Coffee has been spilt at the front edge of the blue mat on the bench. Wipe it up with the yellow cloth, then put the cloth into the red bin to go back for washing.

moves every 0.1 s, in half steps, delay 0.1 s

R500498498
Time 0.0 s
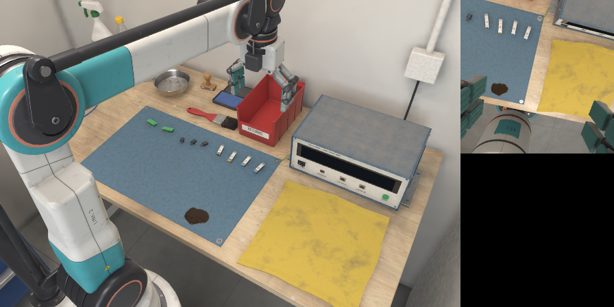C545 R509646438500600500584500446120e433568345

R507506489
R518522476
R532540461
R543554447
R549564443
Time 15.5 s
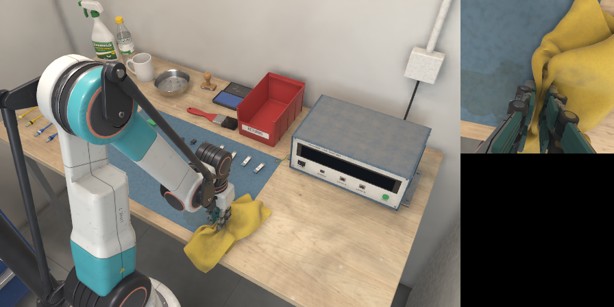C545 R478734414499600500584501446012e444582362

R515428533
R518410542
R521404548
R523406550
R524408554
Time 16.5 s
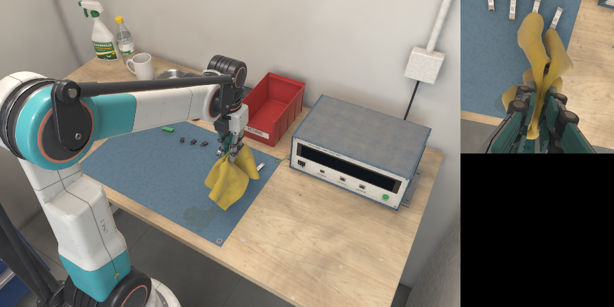C545 R490689442499600500585501447012e433579348

R536432579506500497500
R536440583506500497500
R537448587506500497500
R539454593506500497500
R541462592506500497500
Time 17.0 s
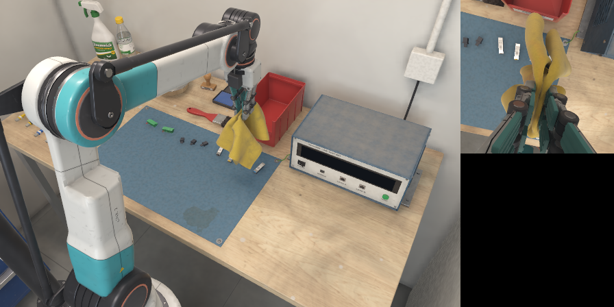C545 R501672468500600503585501447012e442582363

R541468592508500495500
R542474594508498495500
R542480598506498497500
R542486598506500497500
R542490598508500495500
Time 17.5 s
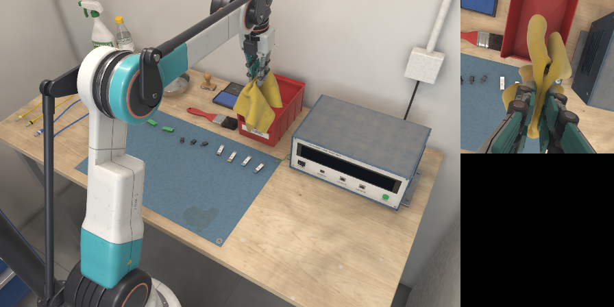C545 R511666493503600507585501448012e450589379

R539494593508500495500
R536498583506500497500
R533500571506500497500
R528500559506500497500
R521500544
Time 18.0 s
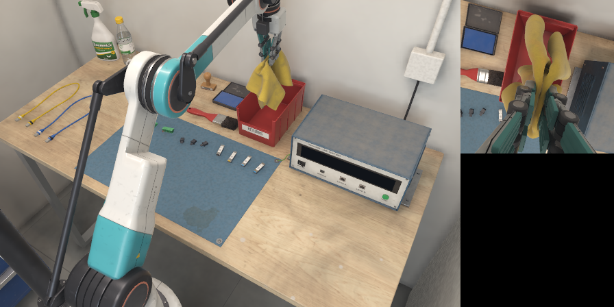C545 R521666516505599511585501448012e460605400

R515500531
R507500513
hold
hold
hold
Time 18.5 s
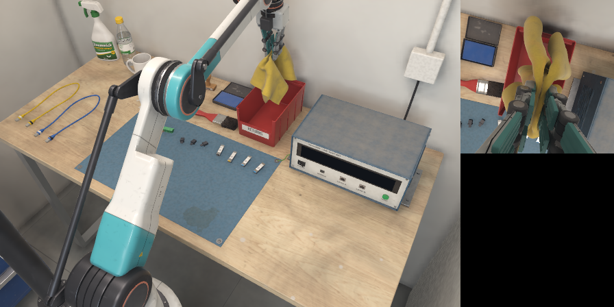C545 R523666522506599512585501448012e463613407

R502496498
hold
hold
hold
R502514498
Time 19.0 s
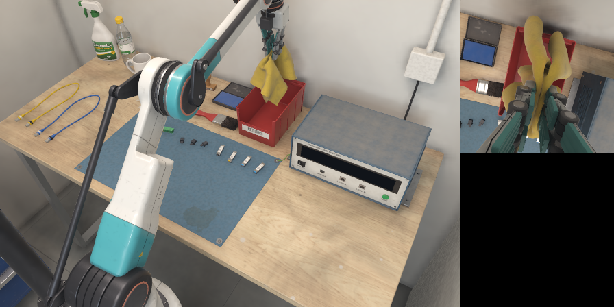C545 R523666522506599512585501448012e464613407

R504534500
R504552500
R502564498
R500574496498498500500
R500582496496498502500
